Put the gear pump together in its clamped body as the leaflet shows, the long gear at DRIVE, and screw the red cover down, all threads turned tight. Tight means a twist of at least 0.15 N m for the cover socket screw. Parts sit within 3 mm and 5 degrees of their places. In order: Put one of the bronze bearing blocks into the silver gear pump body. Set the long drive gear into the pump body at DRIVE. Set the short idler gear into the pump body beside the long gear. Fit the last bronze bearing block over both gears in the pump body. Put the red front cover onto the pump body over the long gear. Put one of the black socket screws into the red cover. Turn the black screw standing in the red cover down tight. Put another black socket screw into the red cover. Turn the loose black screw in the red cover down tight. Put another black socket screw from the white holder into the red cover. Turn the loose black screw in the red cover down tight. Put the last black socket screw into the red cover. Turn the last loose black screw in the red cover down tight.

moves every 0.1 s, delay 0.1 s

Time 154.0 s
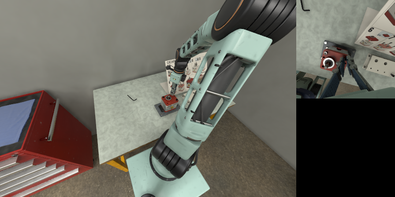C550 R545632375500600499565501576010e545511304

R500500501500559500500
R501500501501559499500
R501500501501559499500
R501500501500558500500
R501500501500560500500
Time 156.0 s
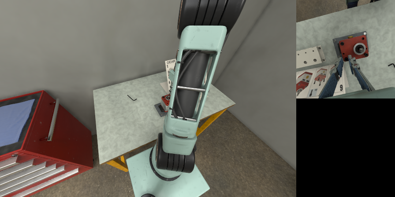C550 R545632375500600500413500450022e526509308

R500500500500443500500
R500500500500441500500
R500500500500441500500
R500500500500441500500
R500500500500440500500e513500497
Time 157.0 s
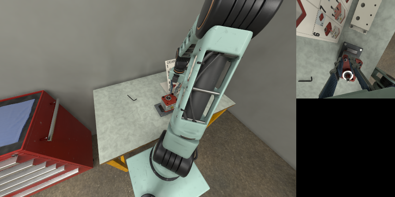C550 R545632375500600499591500460022e536509306

R500500500500442500500e514502497
R500500500500441500500
R500500500500440500500
R499500500499440500500
R500501500499442500500
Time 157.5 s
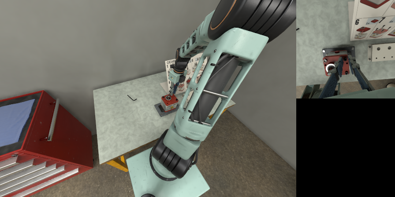C550 R545632375500600500577500564022e543510304

R500501500500441500500e517504497
R500500500500441500500
R500499500500441500500
R500500500500441500500
R500500500500445500500
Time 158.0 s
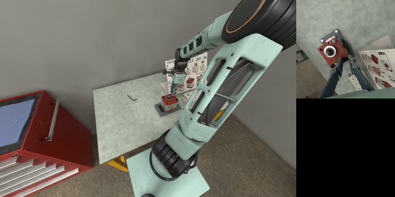C550 R545632375500600500476500597022e551512303

R500501500500457500500e517507498
R500500500500472500500
R500500500500486500500
R500500500500496500500
hold
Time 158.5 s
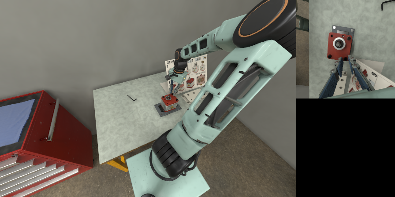C550 R545632375500600500426500568022e558515302

hold
R500500500500510500478
R499500500500522501500
R499500500500538501500
R500500500500551500500
R500500500500558500500
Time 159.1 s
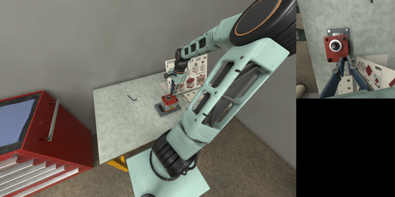C550 R545632375499600500452500588012e555514302

R500500500500560500500
R500500500500559499500
R501500500500559499500
R501500500500559500500e488497503
R501500500500558500500
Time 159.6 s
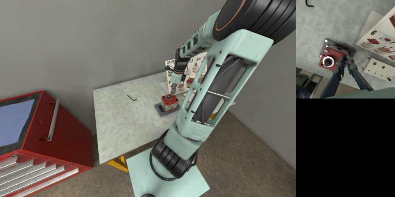C550 R545632375500600500557500582010e545510304

R501500500500559500500
R501500501500560500500
R501500501500559500500
R501500501500558500500
R501500501500558500500e491499501
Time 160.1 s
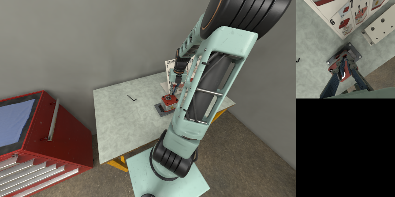C550 R545632375500600500599500486010e538509306

R501500500500560500500
R501500500500560499500
R501500500500558499500
R501500500501558499500
R501500500501558500500
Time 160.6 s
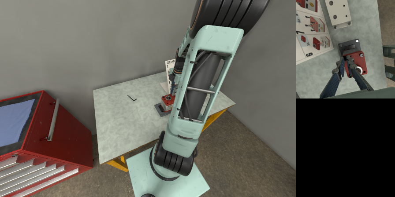C550 R545632375500600499531499405010e532509307

R502500500500559500500e493500502
R502500500500559500500
R501500500500560499500
R501500500500557499500
R501500500500544499500
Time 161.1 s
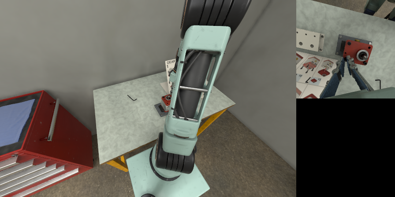C550 R545632375500600500429500430010e527509308

R501499500500526500511
R501499500500505500500
R501500500500484499500
R500501500500463499500
R500500500500448500500e512499497
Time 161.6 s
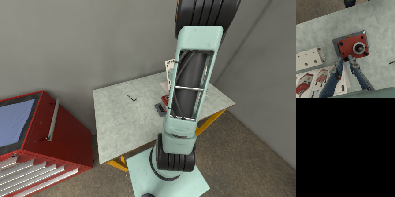C550 R545632375500600500410500457022e525509308

R500500499500442500500
R500500500499442500500
R499500500499441500500
R500500500500441500500
R500500500500440500500
